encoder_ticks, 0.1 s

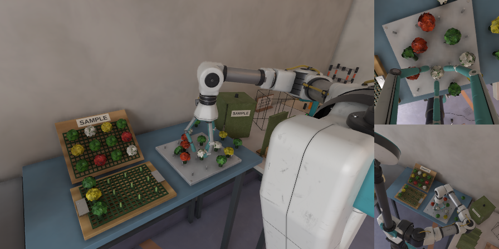R joints 84 48 -81 108 -96 94 15, 474 -147 874, 0 0 -100, -71 -70 0, 45, tips 0 -29 199, 24 14 200, -25 15 199. Torso joints 302. Base. Camera -32 310 1345, 71 -53 -47, -57 -82 6
3008,2593,1129,3281,955,3118,2220,45,0,-29,199,24,14,200,-25,15,199,302,0,0,2048

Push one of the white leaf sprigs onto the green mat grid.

3006,2594,1128,3281,953,3115,2219,38,0,-25,199,20,11,200,-22,13,199,302,0,0,2048
